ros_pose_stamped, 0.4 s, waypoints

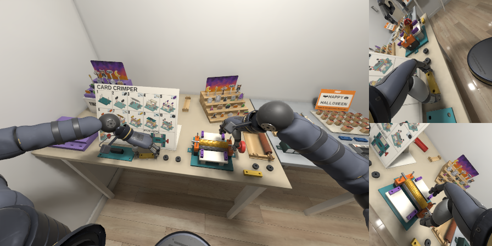R 493 -73 139, 1 -3 -100, 87 50 -1, 76, tips 15 2 125, 24 93 126, 6 93 125, -10 40 66, -22 39 59. L 409 274 18, 0 0 -100, -27 96 0, 67, tips 15 -6 125, 23 -87 126, 6 -87 125, -9 -41 57, -21 -41 52. Base. Camera 132 21 522, 72 18 -67, 25 -97 0
right_pose: {position: {x: 0.4933, y: -0.0727, z: 0.1393}, orientation: {x: 0.501, y: 0.865, z: -0.013, w: 0.012}}
right_gripper: {position: 0.0761}
right_thumb: {thumb_x: 0.0152, thumb_y: 0.0017, thumb_z: 0.1246}
right_index: {index_x: 0.0240, index_y: 0.0929, index_z: 0.1261}
right_middle: {middle_x: 0.0063, middle_y: 0.0926, middle_z: 0.1254}
right_ring: {ring_x: -0.0097, ring_y: 0.0399, ring_z: 0.0657}
right_little: {little_x: -0.0216, little_y: 0.0394, little_z: 0.0595}
left_pose: {position: {x: 0.4089, y: 0.2742, z: 0.0180}, orientation: {x: 0.136, y: -0.991, z: 0.001, w: 0.001}}
left_gripper: {position: 0.0665}
left_thumb: {thumb_x: 0.0152, thumb_y: -0.0058, thumb_z: 0.1245}
left_index: {index_x: 0.0234, index_y: -0.0874, index_z: 0.1256}
left_middle: {middle_x: 0.0064, middle_y: -0.0874, middle_z: 0.1252}
left_ring: {ring_x: -0.0094, ring_y: -0.0411, ring_z: 0.0572}
left_little: {little_x: -0.0213, little_y: -0.0405, little_z: 0.0523}
base: {forward: 0.0000, left: 0.0000, turn_left: 0.000}

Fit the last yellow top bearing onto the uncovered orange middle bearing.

right_pose: {position: {x: 0.4625, y: -0.1498, z: 0.1395}, orientation: {x: 0.169, y: 0.986, z: -0.005, w: 0.002}}
right_gripper: {position: 0.0838}
right_thumb: {thumb_x: 0.0153, thumb_y: -0.0027, thumb_z: 0.1244}
right_index: {index_x: 0.0240, index_y: 0.0966, index_z: 0.1259}
right_middle: {middle_x: 0.0061, middle_y: 0.0959, middle_z: 0.1253}
right_ring: {ring_x: -0.0097, ring_y: 0.0398, ring_z: 0.0657}
right_little: {little_x: -0.0212, little_y: 0.0394, little_z: 0.0589}
left_pose: {position: {x: 0.4091, y: 0.2737, z: 0.0691}, orientation: {x: 0.141, y: -0.990, z: 0.000, w: 0.003}}
left_gripper: {position: 0.0522}
left_thumb: {thumb_x: 0.0161, thumb_y: -0.0305, thumb_z: 0.1225}
left_index: {index_x: 0.0225, index_y: -0.0747, index_z: 0.1254}
left_middle: {middle_x: 0.0065, middle_y: -0.0747, middle_z: 0.1234}
left_ring: {ring_x: -0.0095, ring_y: -0.0413, ring_z: 0.0566}
left_little: {little_x: -0.0210, little_y: -0.0407, little_z: 0.0521}
base: {forward: -0.0001, left: 0.0000, turn_left: 0.000}
